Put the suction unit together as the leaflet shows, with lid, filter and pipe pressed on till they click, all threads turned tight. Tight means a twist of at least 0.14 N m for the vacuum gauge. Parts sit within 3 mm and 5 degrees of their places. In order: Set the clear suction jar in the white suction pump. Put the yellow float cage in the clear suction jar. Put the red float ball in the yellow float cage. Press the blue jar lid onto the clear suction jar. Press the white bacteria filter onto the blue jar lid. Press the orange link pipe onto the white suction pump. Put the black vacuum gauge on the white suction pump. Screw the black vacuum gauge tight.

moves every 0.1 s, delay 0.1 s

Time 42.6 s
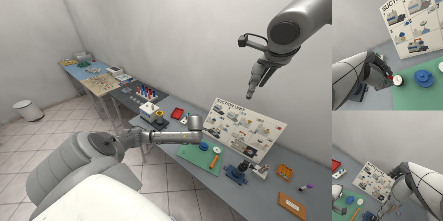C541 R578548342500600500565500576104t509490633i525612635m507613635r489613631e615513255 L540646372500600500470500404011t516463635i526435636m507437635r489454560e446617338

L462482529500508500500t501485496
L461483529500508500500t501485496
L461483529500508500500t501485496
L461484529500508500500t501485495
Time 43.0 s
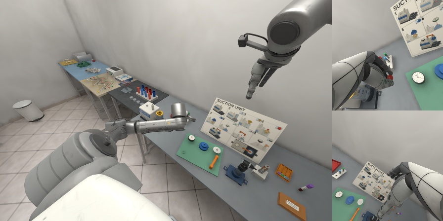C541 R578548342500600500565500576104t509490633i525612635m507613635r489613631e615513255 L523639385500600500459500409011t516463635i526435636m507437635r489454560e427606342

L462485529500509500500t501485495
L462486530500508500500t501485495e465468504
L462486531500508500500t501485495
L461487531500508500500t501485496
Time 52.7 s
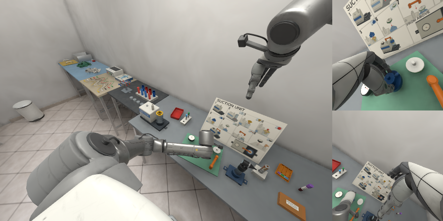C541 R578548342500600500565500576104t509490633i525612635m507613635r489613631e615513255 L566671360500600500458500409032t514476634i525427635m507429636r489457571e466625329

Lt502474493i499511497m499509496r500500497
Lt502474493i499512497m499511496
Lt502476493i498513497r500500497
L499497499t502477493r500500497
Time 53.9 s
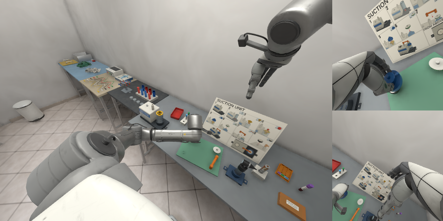C541 R578548342500600500565500576104t509490633i525612635m507613635r489613631e615513255 L546650373500600500451500413028t515473634i525428635m507429635r489455561e446614341

L459479528500504500500t501476493e461476512
L459478528500504500500t501476493
L459477528500504500500t501476493
L459478528500504501500t501476493i499514496
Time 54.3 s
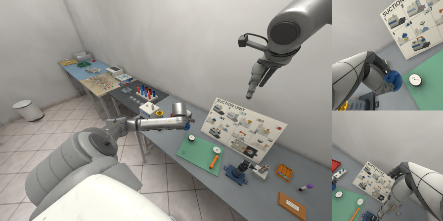C541 R578548342500600500565500576104t509490633i525612635m507613635r489613631e615513255 L528641386501600500445500416028t515473634i525428635m506429635r489453560e428603345

L459478528500504501500t501476493
L459478528500504500500t501476493
L458480528500504500500t501476493
L458482528500504500500t501476493
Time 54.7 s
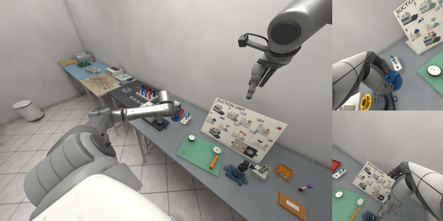C541 R578548342500600500565500576104t509490633i525612635m507613635r489613631e615513255 L510632400500600500440500420028t515473634i526428635m506429635r489453560e412590345

L457485529500504500500t501476493
L456488529500504500500t501476493
L458495527500504500500t501476493
L463503523500503500500t501476493
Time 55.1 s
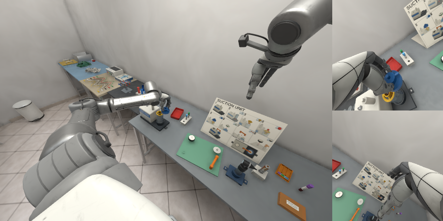C541 R578548342500600500565500576104t509490633i525612635m507613635r489613631e616513255 L492628413500600499435500424028t515473634i526428635m507429635r489453560e401577344

L476511515t501476493
L489515506501500501500t501476493i497514496
L497512500501500501500t501476493
L501506498t501476493
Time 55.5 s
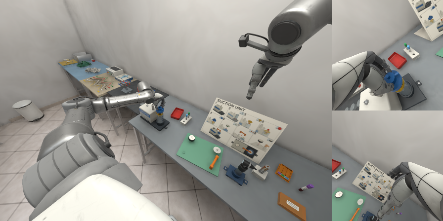C541 R578548342500600500565500576104t509490633i525612635m507613635r489613631e616513255 L485633417500600500434500425028t515473634i525428635m506429635r489453560e399577342

Lt501476493
Lt501476493
Lt501476493
Lt501476493
Lt501476493
Lt501476493
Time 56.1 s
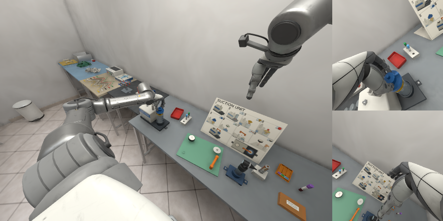C541 R578548342500600500565500576104t509490633i525612635m507613635r489613631e616513255 L485634417500600500434500425028t515473634i525428635m506429635r489453560e399578342

Lt500476493
L501498497t500476493
Lt500476493
Lt500476493
Lt500476493
Lt500476493
Lt500476493
Lt500477493
Lt500477493m500510496
Lt500476493
Lt500476493
L499499499500501499500t500476493
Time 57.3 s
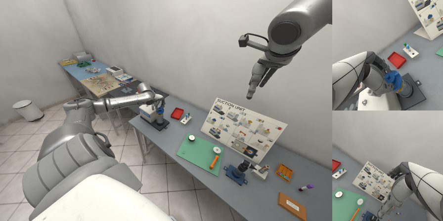C541 R578548342500600500565500576104t509490633i525612635m507613635r489613631e616513255 L485634417500600500434500425028t515473634i525428635m507429635r489453560e399578342

L497501498500504497500t500477493m500510497
L496504498500504496500t500477493
L497508498t500477493
L499510498t499477493
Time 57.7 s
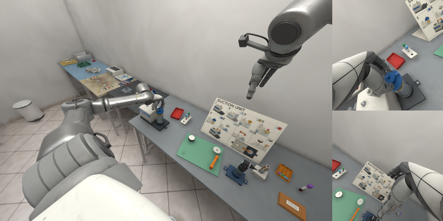C541 R578548342500600500565500576104t509490633i525612635m507613635r489613631e616513255 L484636417504600500431502428028t515473634i525428635m507429635r489453560e398578341

L500510499t499477493
L501508499t499477493
L501505498t499477493
L500505498t499477493
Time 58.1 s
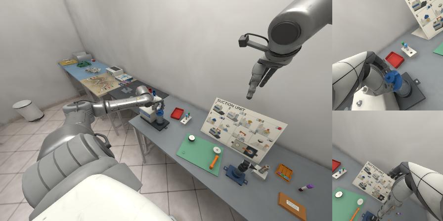C541 R578548342500600500565500576104t509490633i525612635m507613635r489613631e616513255 L484640417504600499431502428028t515473634i525428635m507429635r489453560e399581340

L499506498t499477493
L500507498t499477493
L500510498t499477493
L499513498t499476493
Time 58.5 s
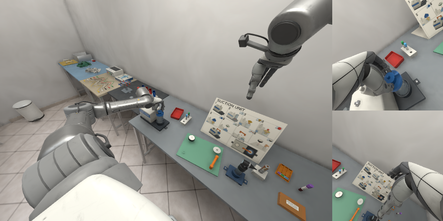C541 R578548342500600500565500576104t509490633i525612635m507613635r489613631e616514256 L485642418504600500431503428028t515473634i525428635m507429635r489453560e399582341

L499515498t502476493i499512496m499511495
L499517498t502476493
Lt502476493
L499513498t502476493
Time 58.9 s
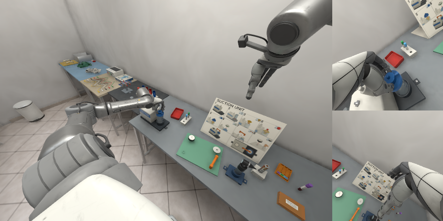C541 R578548343500600500565500576104t509490633i525612635m507613635r489613631e616514257 L485642419504600500431503428028t515473633i526428635m507429634r489453560e400583343

L499504498t502476493i498512497e499498500
L499499498t502476493
L499498498t502476493
Lt502476493
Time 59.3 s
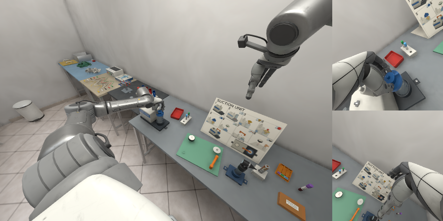C541 R578549343500600500565500576104t509490633i525612635m507613635r489613631e615514255 L484642418504600499431502428028t515473633i526428635m507429634r489453560e399580341

Lt502476493
Lt502476493
Lt502476493
Lt502476493
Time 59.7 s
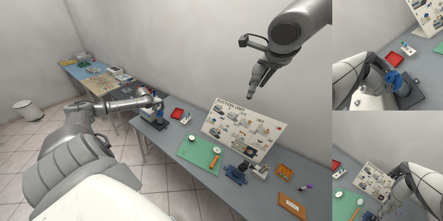C541 R578548342500600500565500576104t509490633i525612635m507613635r489613631e616514255 L484642417504600500431502428028t515473633i526428635m507429634r489453560e399581341

Lt502476493
Lt502476493
Lt501487497i499506498m500506498
Lt500499500i500501500m500501500
Lt500501500i500499500m500499500
hold
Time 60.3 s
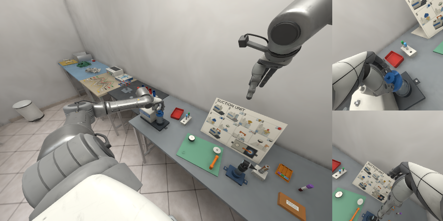C541 R578549342500600500565500576104t509490633i525612635m507613635r489613631e616514255 L484642417504600500431502428032t514475634i526427635m507428635r489453560e399581341

Lt500501500i500499500m500499500
Li500499500
Lt499504500i500495500m500495500
L500498498t499508500i500490500m500488500r500502505
Lt498511500i500488500m500486500r500501505
Lt498512500i500488500m500487500r500501506
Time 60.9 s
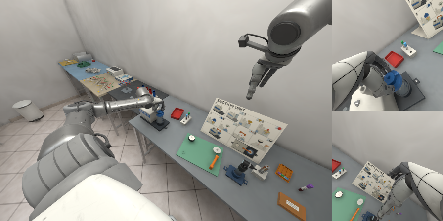C541 R578549342500600500565500576104t509490633i525612635m507613635r489613631e616514255 L484642417504600500431502428049t513482634i526417635m507417635r489455564e399581340

Li500491500m500491500r500501506
hold
Lr500502504
hold
